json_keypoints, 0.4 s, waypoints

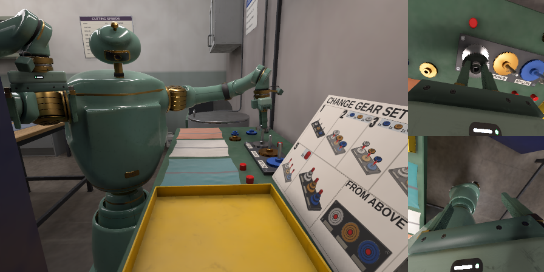R 331 -245 220, 0 0 -100, 0 -100 0, 110. L 392 524 115, 5 9 -99, 84 -55 -1, 25. Base. Camera 1017 -241 322, -79 56 -26, 58 81 -1
{"right": {"points": [330.8, -244.8, 340.1, 330.7, -179.8, 220.1, 330.7, -309.8, 220.1]}, "left": {"points": [385.9, 513.0, 233.9, 410.8, 511.6, 114.3, 372.8, 536.5, 114.7]}, "base": [0.0, 0.0, 0.000]}

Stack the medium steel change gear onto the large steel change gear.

{"right": {"points": [331.2, -244.5, 339.9, 331.1, -179.5, 220.0, 331.1, -309.5, 219.9]}, "left": {"points": [386.1, 513.2, 221.6, 406.2, 515.1, 102.1, 378.2, 533.5, 102.4]}}
